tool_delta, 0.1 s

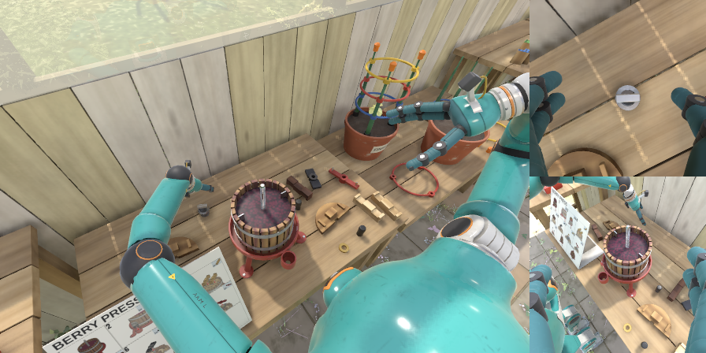R 282 340 397, -84 54 7, 8 0 100, 126, tips 0 -75 146, 12 74 147, -12 74 147. L -277 743 582, -10 87 49, 99 10 4, 106, tips 0 62 146, 12 -61 147, -12 -61 147. Base. Camera 905, -1 75 66, 100 1 0

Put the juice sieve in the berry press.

R500500500 L484503528500500500485t500495500i500511500m500511500
